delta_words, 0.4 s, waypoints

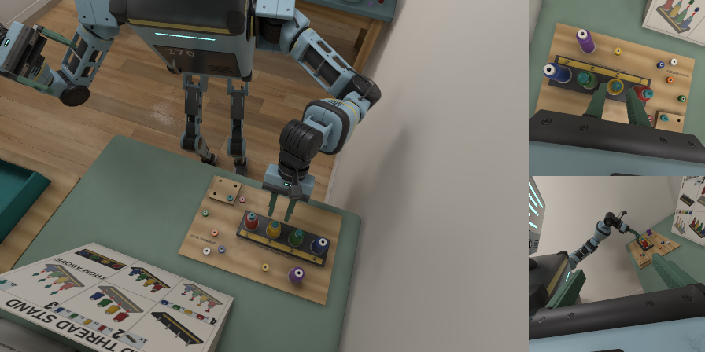R -459 463 523, 93 11 -34, -36 36 -86, 110. L 73 642 234, -14 87 -47, -95 0 30, 32. Base. Camera 778, 5 88 47, 100 -6 0

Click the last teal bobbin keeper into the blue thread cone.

R right 0 L left 129 down 47 away 82 cw 14 B500500500
